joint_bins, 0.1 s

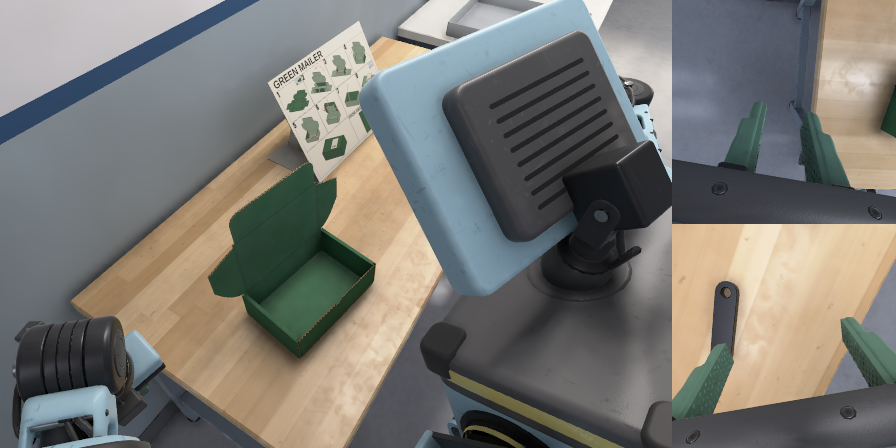R joints 120 75 -101 52 88 -72 24, 480 -754 106, 17 -20 -97, -72 -69 2, 92. L joints 150 75 -104 112 96 -92 36, 465 409 268, 26 -1 -96, -1 -100 0, 30. Torso joints 414. Base. Camera 129 386 834, 43 -50 -75, -77 -64 0

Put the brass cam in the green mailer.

129 130 128 131 127 128 130 213 128 129 128 129 128 128 128 70 128 135 120 127
